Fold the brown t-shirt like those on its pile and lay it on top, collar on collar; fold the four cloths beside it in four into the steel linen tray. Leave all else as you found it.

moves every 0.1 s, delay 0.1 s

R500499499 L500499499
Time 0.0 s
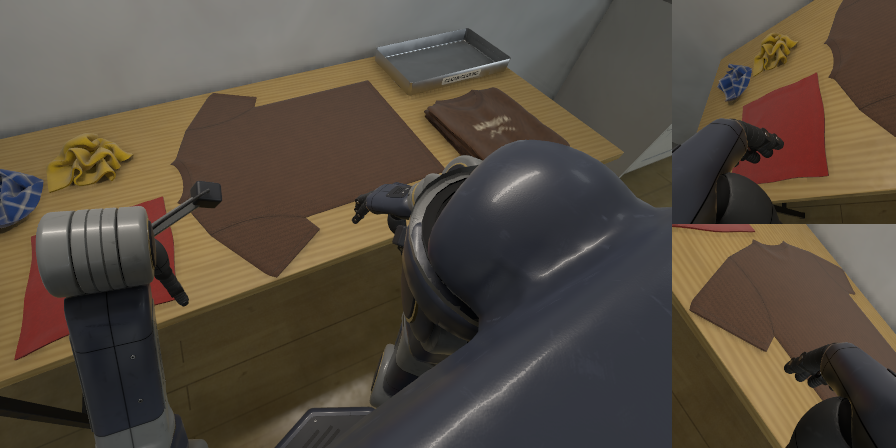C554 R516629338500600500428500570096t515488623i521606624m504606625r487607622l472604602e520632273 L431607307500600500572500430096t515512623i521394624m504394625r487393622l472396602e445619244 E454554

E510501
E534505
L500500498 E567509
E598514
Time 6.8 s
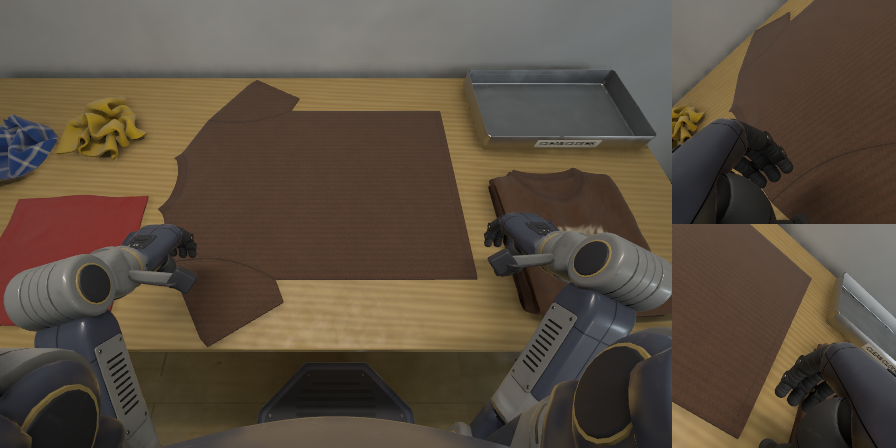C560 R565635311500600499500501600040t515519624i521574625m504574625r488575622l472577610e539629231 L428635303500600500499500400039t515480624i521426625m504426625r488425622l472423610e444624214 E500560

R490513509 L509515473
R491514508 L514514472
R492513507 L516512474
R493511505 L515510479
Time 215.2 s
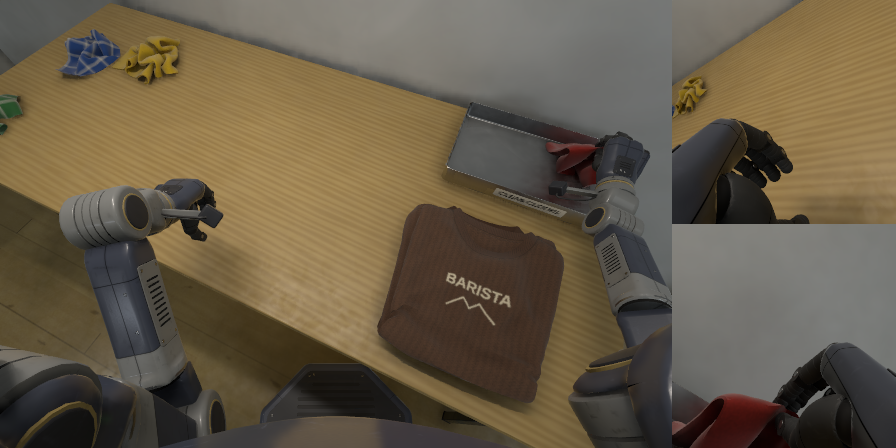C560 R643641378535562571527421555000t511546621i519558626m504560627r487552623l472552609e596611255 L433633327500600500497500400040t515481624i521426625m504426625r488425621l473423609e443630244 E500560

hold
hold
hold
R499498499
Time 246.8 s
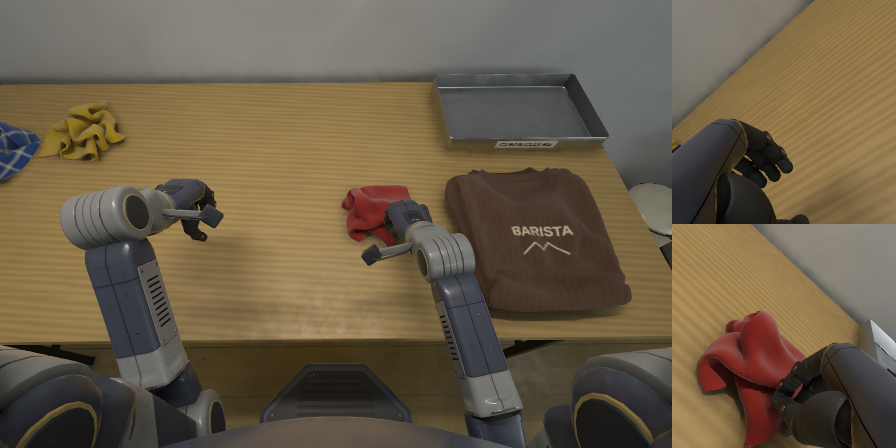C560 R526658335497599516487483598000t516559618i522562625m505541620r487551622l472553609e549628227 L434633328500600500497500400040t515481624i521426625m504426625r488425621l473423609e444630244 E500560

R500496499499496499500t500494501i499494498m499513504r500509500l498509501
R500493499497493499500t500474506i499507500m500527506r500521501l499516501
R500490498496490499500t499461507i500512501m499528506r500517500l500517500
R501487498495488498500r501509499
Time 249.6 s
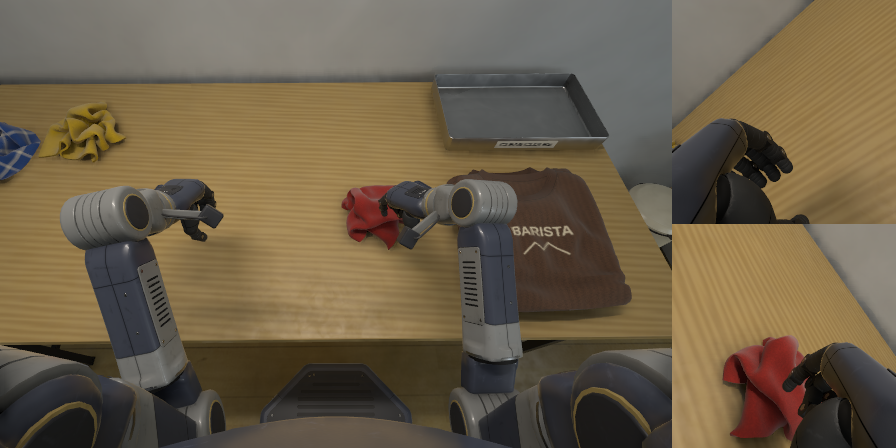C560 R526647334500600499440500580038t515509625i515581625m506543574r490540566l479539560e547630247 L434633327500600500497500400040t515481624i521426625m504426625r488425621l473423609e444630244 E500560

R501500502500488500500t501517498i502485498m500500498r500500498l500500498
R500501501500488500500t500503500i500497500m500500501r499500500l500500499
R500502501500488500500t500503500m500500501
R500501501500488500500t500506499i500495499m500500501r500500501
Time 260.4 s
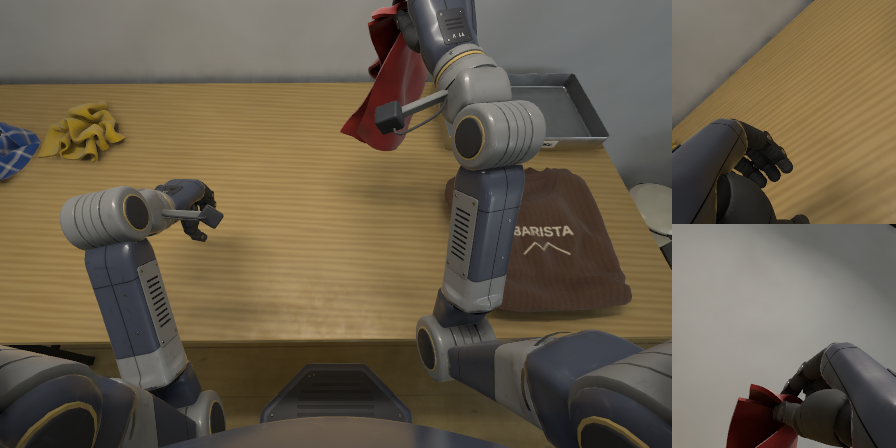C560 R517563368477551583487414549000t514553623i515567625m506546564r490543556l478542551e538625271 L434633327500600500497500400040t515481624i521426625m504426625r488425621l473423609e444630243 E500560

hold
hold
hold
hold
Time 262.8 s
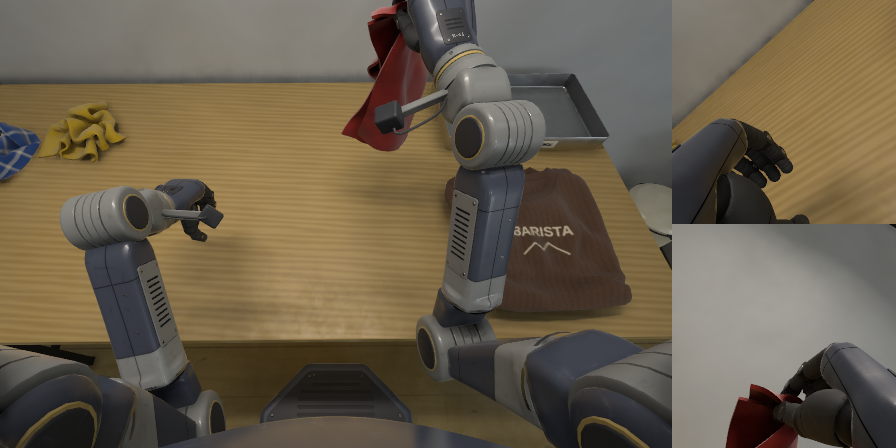C560 R517563368477551583487414549000t514553623i515567625m506546564r490543556l478542551e538625271 L434633327500600500497500400040t515481624i521426625m504426625r488425621l473423609e444630243 E500560

hold
hold
hold
hold
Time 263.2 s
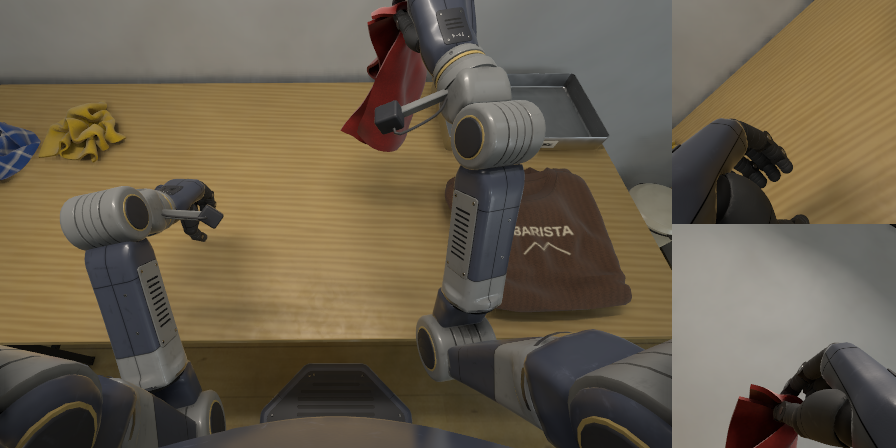C560 R517563368477551583487414549000t514553623i515567625m506546564r490543556l478542551e538625271 L434633327500600500497500400040t515481624i521426625m504426625r488425621l473423609e444630243 E500560

hold
hold
hold
hold
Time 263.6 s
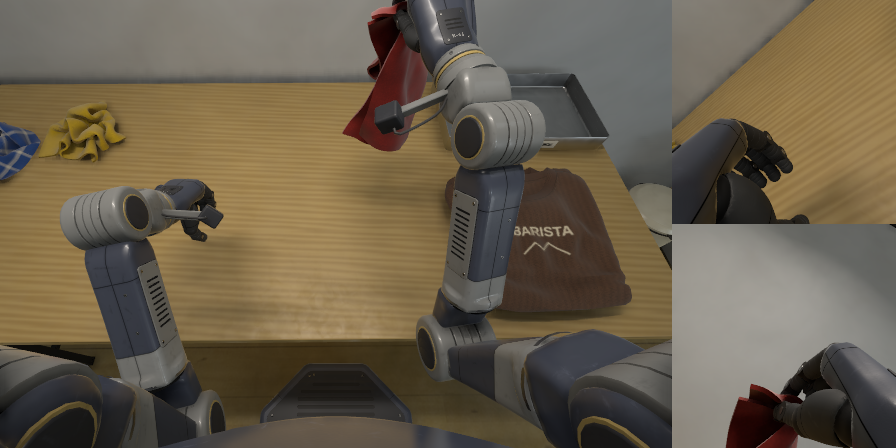C560 R517563368477551583487414549000t514553623i515567625m506546564r490543556l478542551e538625271 L434633327500600500497500400040t515481624i521426625m504426625r488425621l473423609e444630243 E500560

hold
hold
hold
hold
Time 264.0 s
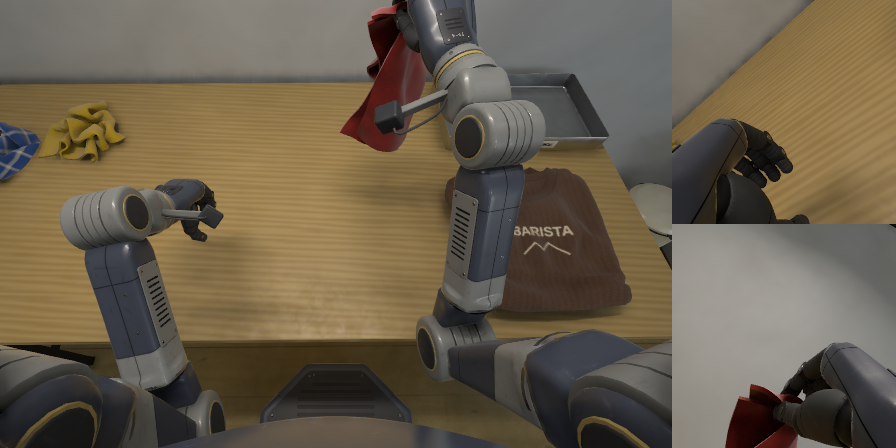C560 R517563368477551583487414549000t514553623i515567625m506546564r490543556l478542551e538625271 L434633327500600500497500400040t515481624i521426625m504426625r488425621l473423609e444630243 E500560

hold
hold
hold
hold
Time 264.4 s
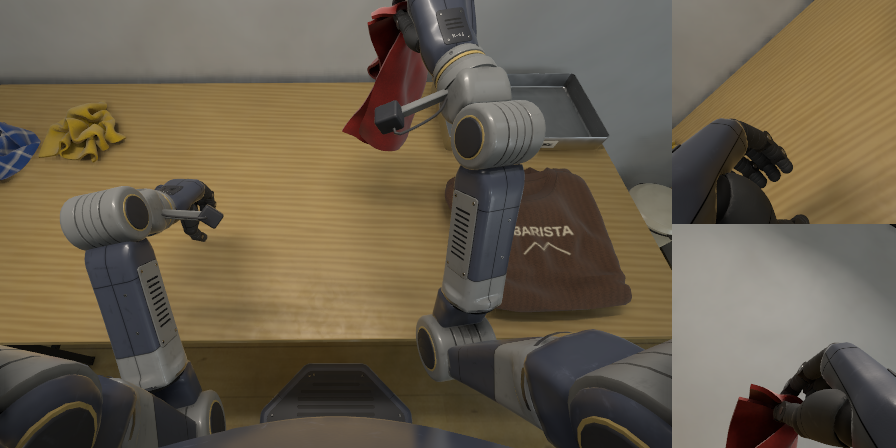C560 R517563368477551583487414549000t514553623i515567625m506546564r490543556l478542551e538625271 L434633327500600500497500400040t515481624i521426625m504426625r488425621l473423609e444630243 E500560

hold
hold
hold
hold
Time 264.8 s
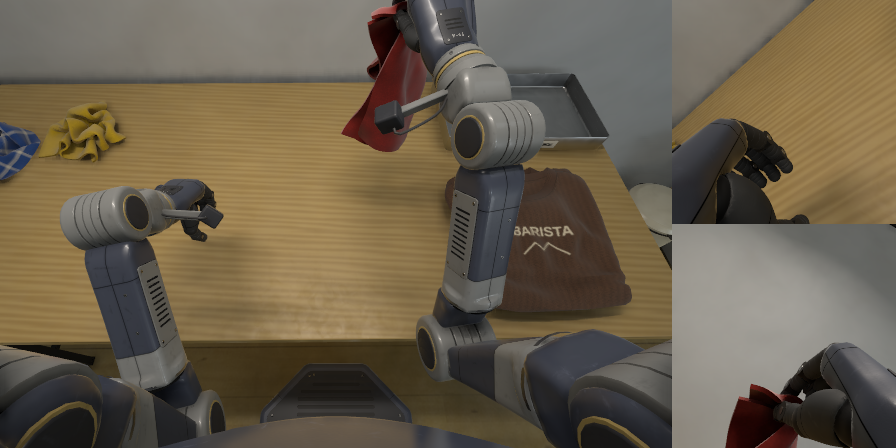C560 R517563368477551583487414549000t514553623i515567625m506546564r490543556l478542551e538625271 L434633327500600500497500400040t515481624i521426625m504426625r488425621l473423609e444630243 E500560

hold
hold
hold
hold
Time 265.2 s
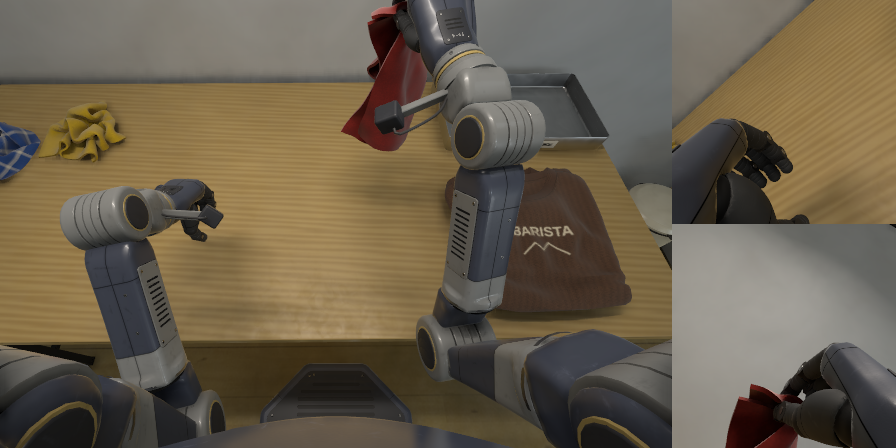C560 R517563368477551583487414549000t514553623i515567625m506546564r490543556l478542551e538625271 L434633327500600500497500400040t515481624i521426625m504426625r488425621l473423609e444630243 E500560

hold
hold
hold
hold
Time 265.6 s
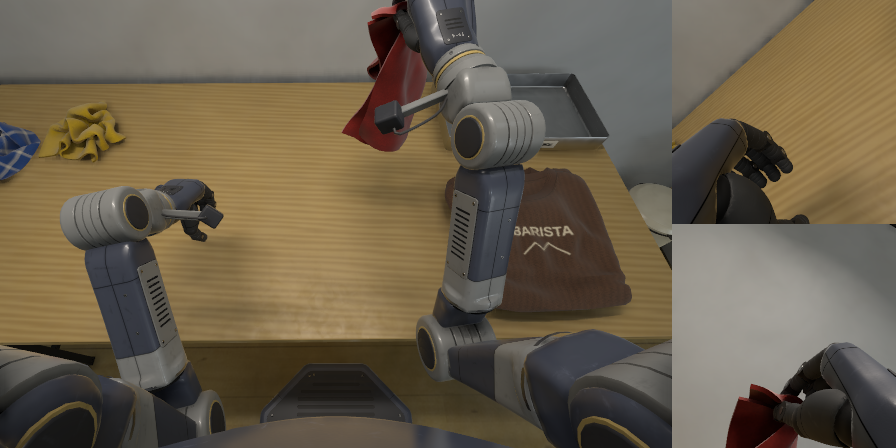C560 R517563368477551583487414549000t514553623i515567625m506546564r490543556l478542551e538625271 L434633327500600500497500400040t515481624i521426625m504426625r488425621l473423609e444630243 E500560

hold
hold
L501497502501499498500t500503500i500498500m500498500r500497500l500498500
L501494506501499495500
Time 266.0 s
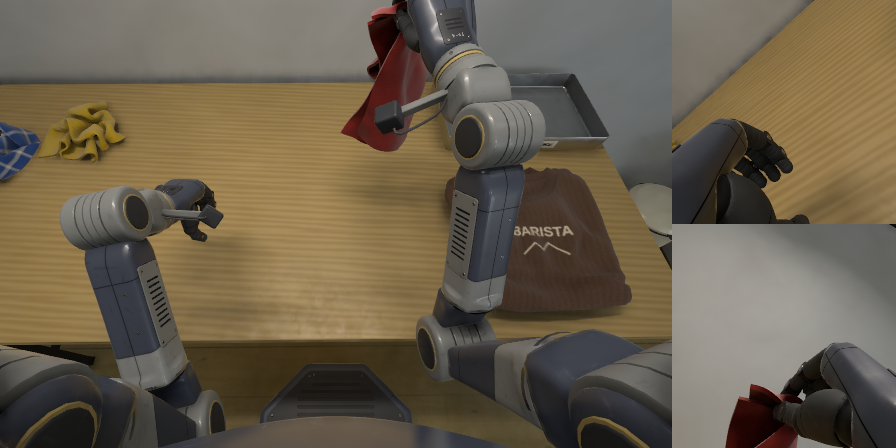C560 R517563368477551583487414549000t514553623i515567625m506546564r490543556l478542551e538625271 L434633328501600501498501400041t515481624i521425625m504425625r488425622l473423609e444630244 E500560

L502491510502498492500t500502500i500498500m500498500l500498500
L504488513503497489500
L506486516504497487500
L508484517504497486500
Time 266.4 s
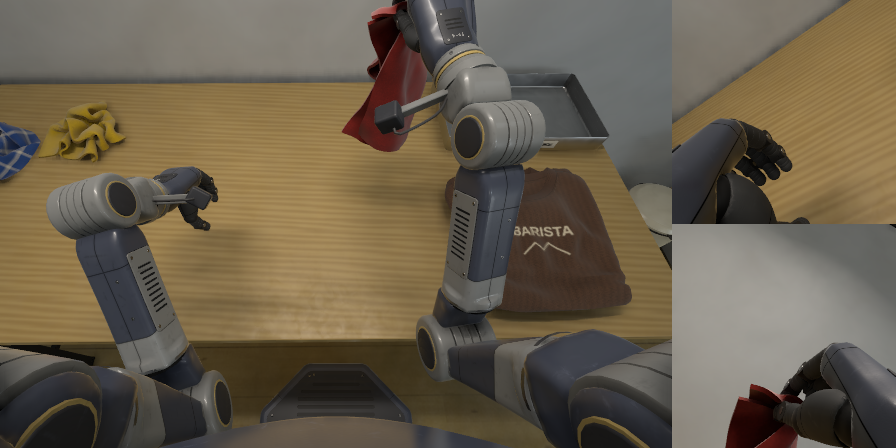C560 R517563368477551583487414549000t514553623i515567625m506546564r490543556l478542551e538625271 L436628334517599505502505400045t515483624i521423625m504423625r488422621l473421609e445630251 E500560

L509484517504497486500
L510484517504497486500
L512483516504496486500
L513483516504496486500
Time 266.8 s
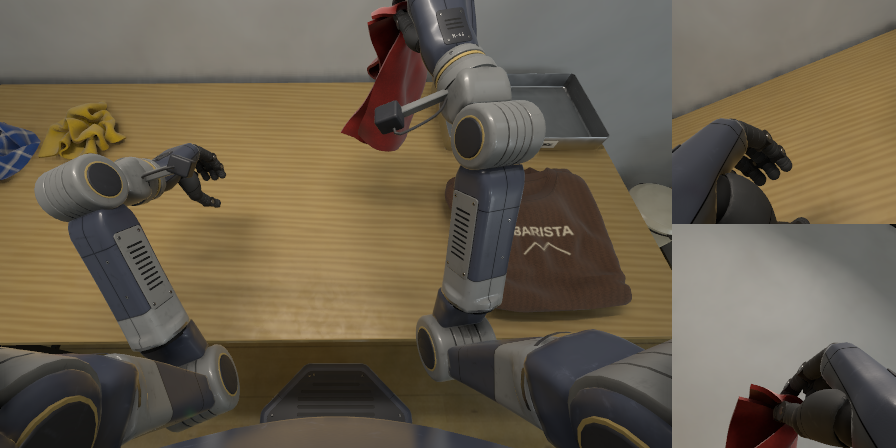C560 R517563368477551583487414549000t514553623i515567625m506546564r490543556l478542551e538625271 L441621342537592511508509401045t515483624i521423625m504423625r488422621l473421609e446629259 E500560

L513483516504497486500
L514483515504497486500
L516483515504497486500
L517482515504497486500
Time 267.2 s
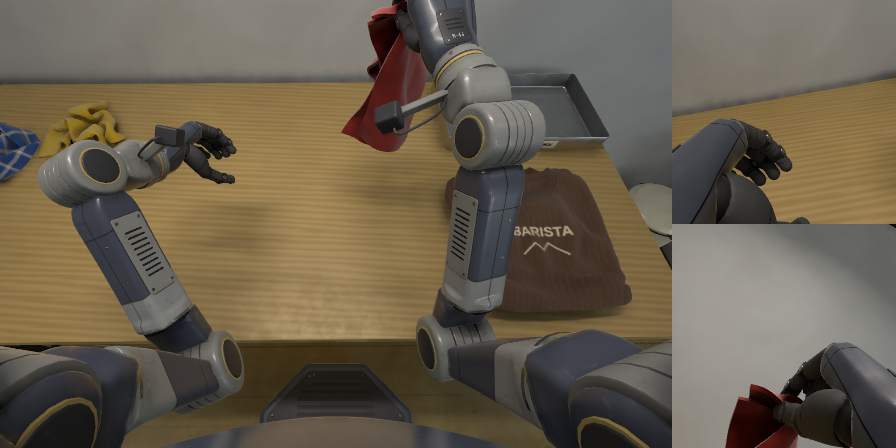C560 R517563368477551583487414549000t514553623i515567625m506546564r490543556l478542551e538625271 L448613349555582518515512402045t515483624i521423625m504423625r488422621l473421609e448628263 E500560

L519482514504497486500
L521482514504497486500
L524482514504497485500
L525482514504497485500
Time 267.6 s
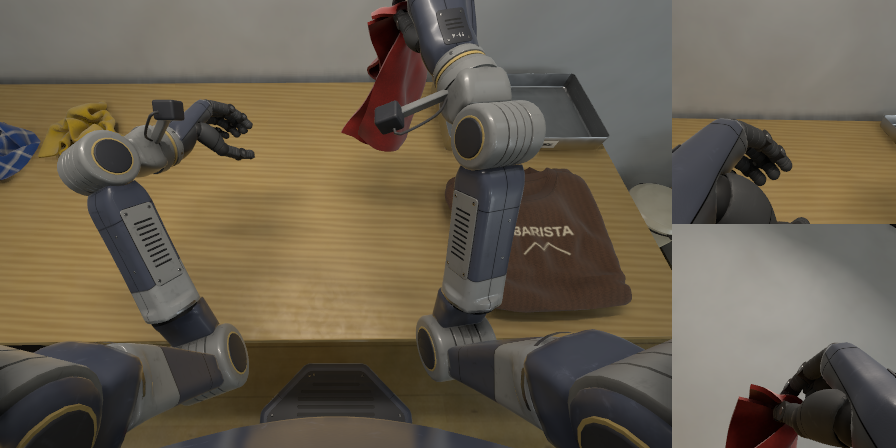C560 R517563368477551583487414549000t514553623i515567625m506546564r490543556l478542551e538625271 L458605356570567525522513403045t515483624i521423625m504423625r488422621l473421609e450627265 E500560

L527481513505497486500
L528481512505497486500
L527482511504497487500
L525484510503497488500
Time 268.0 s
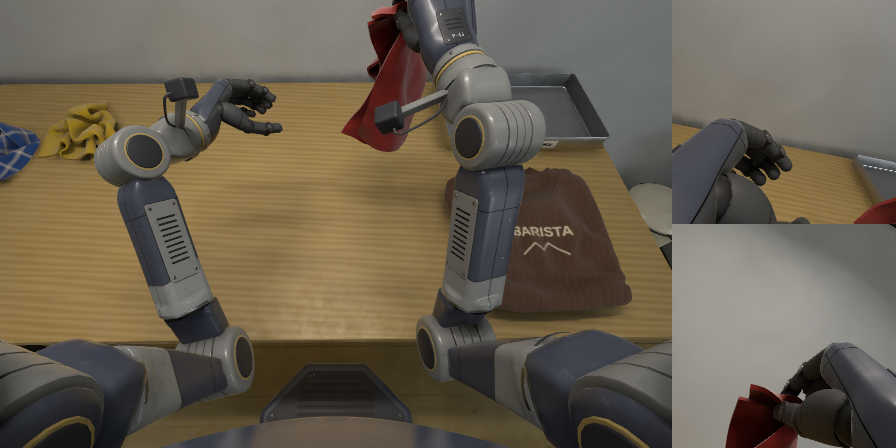C560 R517563368477551583487414549000t514553623i515567625m506546564r490543556l478542551e538625271 L470597363581550532529514405045t515483624i521423625m504423625r488422621l473421609e452627265 E500560

L520488508503498491500
L514491505502499494500
L507495502501499496500
hold
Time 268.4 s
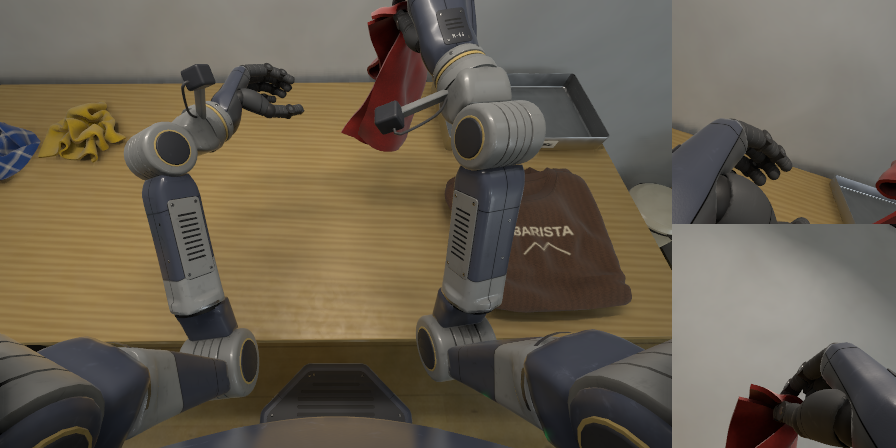C560 R517563368477551583487414549000t514553623i515567625m506546564r490543556l478542551e538625271 L477592366585540535532513406045t515483624i521423625m504423625r488422621l473421609e453627264 E500560

hold
L500499498
L501499499t500495500i500504500m500504500r500504500l500505500
L505499500502502501500i500505500m500505500r500505500
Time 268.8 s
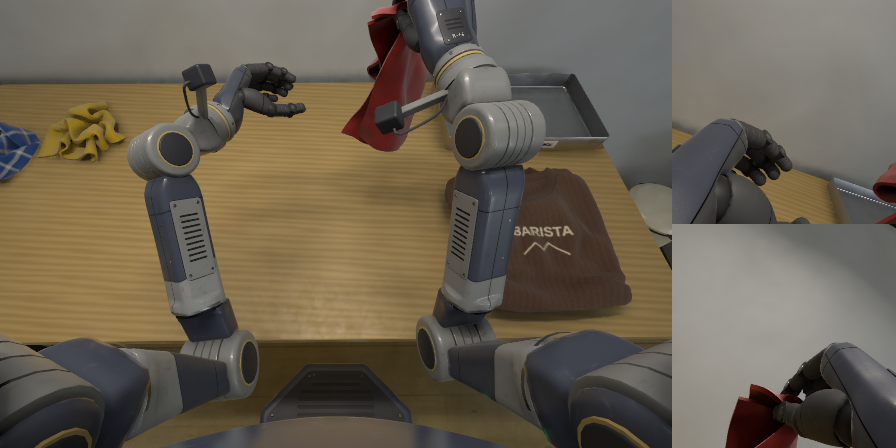C560 R517563368477551583487414549000t514553623i515567625m506546564r490543556l478542551e538625271 L477592366585540535533513406043t515482624i521424625m504424625r488423621l473422609e453627264 E500560

L509497502505504501500
L515495504508506500500t500491499i500504500r500503500
L520495505510507500500t500499500i500501500m500501500
L524494506512509501500t500493499i500504500m500502500
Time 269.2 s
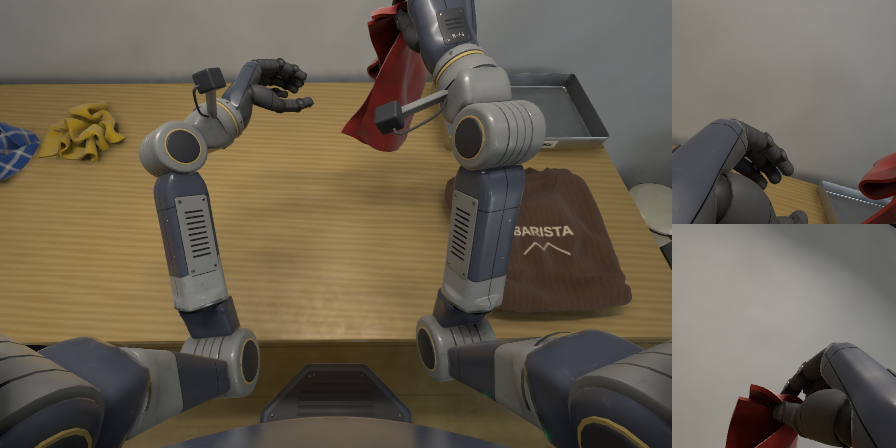C560 R517563368477551583487414549000t514553623i515567625m506546564r490543556l478542551e538625271 L483591367587537532525523406031t515474624i521430625m504428625r488428621l472426609e454627265 E500560

L526493507513510501500t500503500i500499500m500501500
L527493508514510501500
L527494508514509501500m500499500e508495511
L524494507512509500500
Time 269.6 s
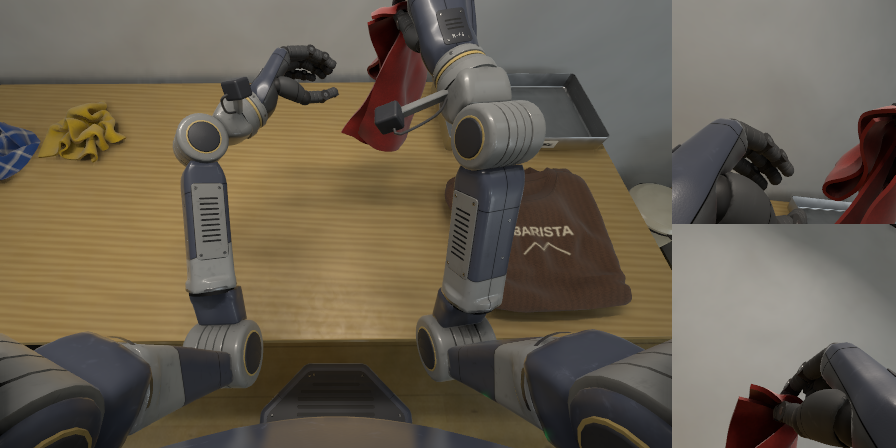C560 R517563368477551583487414549000t514553623i515567625m506546564r490543556l478542551e538625271 L495588371591533526510542410033t515477624i521429625m504429625r488428621l472426609e456625269 E500560

L522494505511508500500
L516495504509506501500
L512496503506504501500
L506498501503502500500
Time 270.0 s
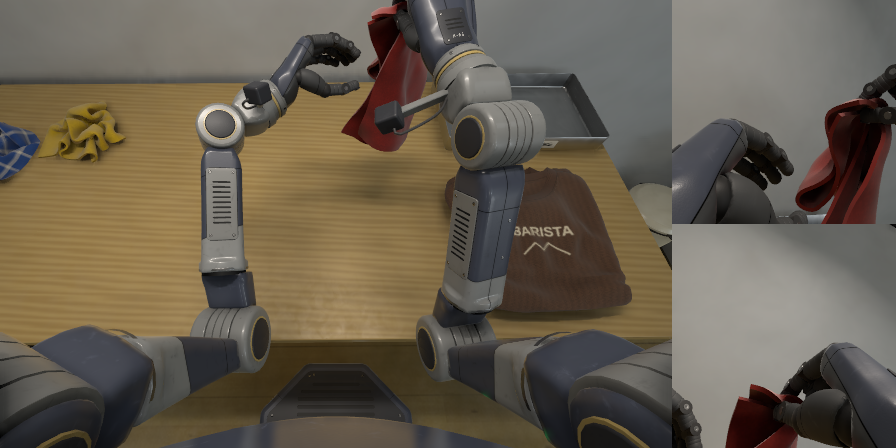C560 R517563368477551583487414549000t514553623i515567625m506546564r490543556l478542551e538625271 L503586373593530521501554416034t515477624i521429625m504428625r488428621l472426609e457623273 E500560

L502499499
hold
hold
hold
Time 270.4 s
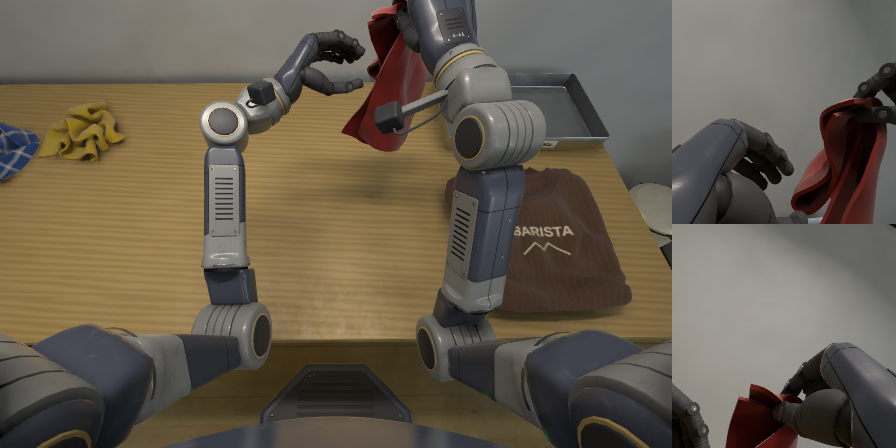C560 R517563367477551583487414549000t514553623i515567625m506546564r490543556l478542551e538625271 L503586373593530520501555416034t515477624i521429625m504428625r488428621l472426609e458623274 E500560

hold
L499500498
hold
hold
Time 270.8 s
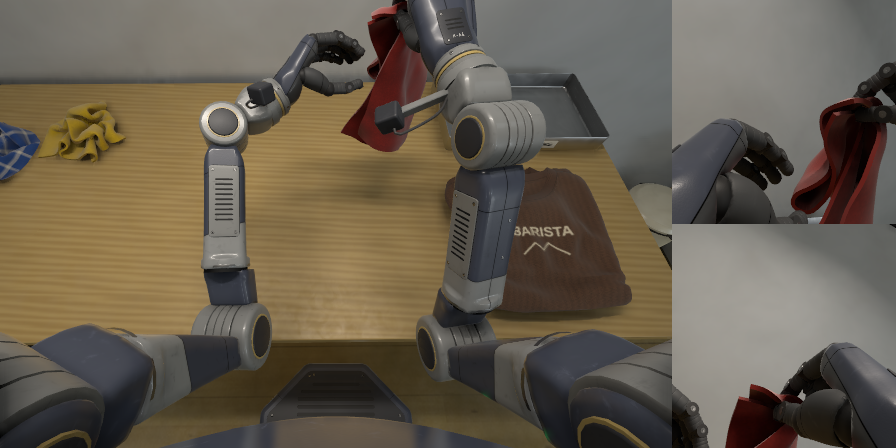C560 R517563368477551583487414549000t514553623i515567625m506546564r490543556l478542551e538625271 L503586373593530520501554416034t515477624i521429625m504428625r488428621l472426609e457623273 E500560

hold
hold
L502501500
L505504502
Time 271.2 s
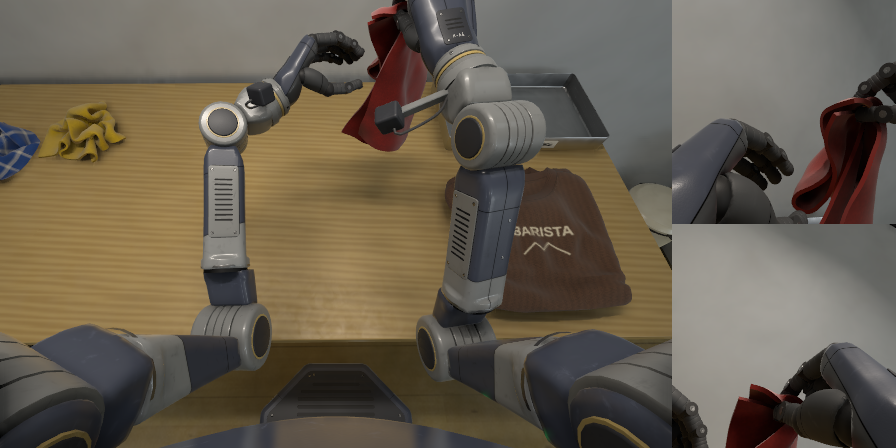C560 R517563368477551583487414549000t514553623i515567625m506546564r490543556l478542551e538625271 L503586373593530520501554416034t515477624i521429625m504428625r488428621l472426609e458623273 E500560

L508506503
L510506503
L512506503
L514504503
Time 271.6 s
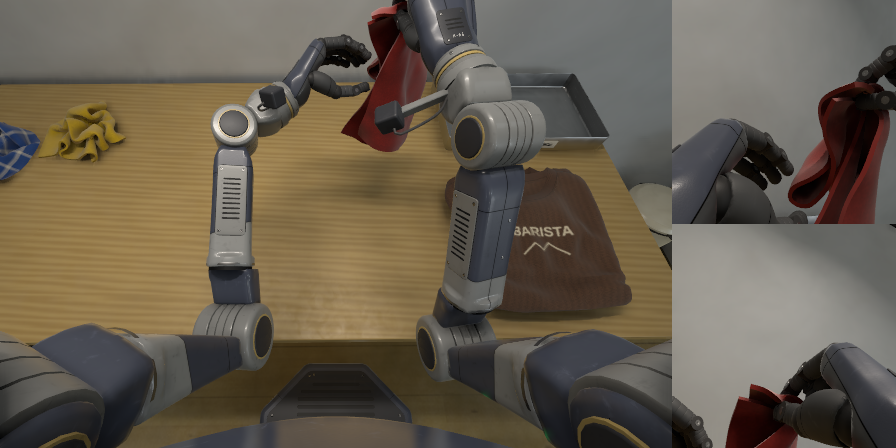C560 R517563368477551583487414549000t514553623i515567625m506546564r490543556l478542551e538625271 L508589375593530520501554416034t515477624i521429625m504428625r488428621l472426609e458623274 E500560

L515502502
L516500501
L514498500
L512496498
